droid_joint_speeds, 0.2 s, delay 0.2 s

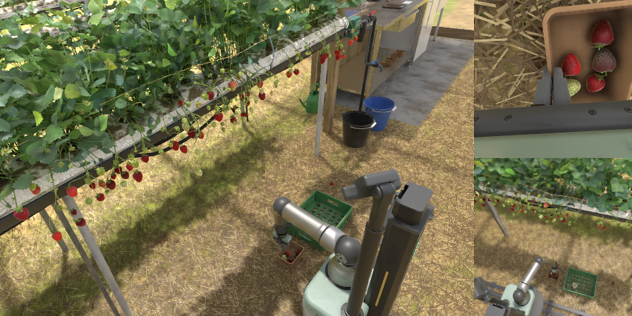R joints 8 87 -21 78 45 30 38, 502 -204 77, -11 0 -99, -99 0 11, 2. Torso joints 81. Camera -229 894 1781, 56 -58 -59, -75 -65 -8

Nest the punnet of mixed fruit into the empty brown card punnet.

[0.00, 0.00, 0.00, 0.00, 0.00, 0.00, 0.00, 0.76, 0.000]
